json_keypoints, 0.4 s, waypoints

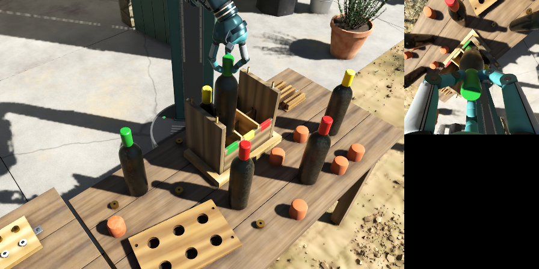R 656 176 444, 0 0 -100, -50 -87 0, 26, tips 0 -21 151, 18 10 150, -19 11 151. Base. Camera 1513 159 1037, -69 -5 -72, -7 100 0
{"arm": {"points": [656.4, 176.0, 564.4, 667.8, 196.2, 444.4, 644.9, 156.3, 444.3], "thumb": [0.0, -21.3, 150.8], "index": [17.9, 10.4, 150.4], "middle": [-19.0, 11.0, 151.2]}, "base": [0.0, 0.0, 0.000]}

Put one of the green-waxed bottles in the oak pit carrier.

{"arm": {"points": [656.9, 171.0, 471.1, 666.0, 186.3, 351.4, 650.4, 159.1, 350.9], "thumb": [0.0, -2.2, 141.4], "index": [-8.1, -3.6, 132.4], "middle": [8.8, -4.9, 132.1]}, "base": [-0.1, 0.0, 0.000]}
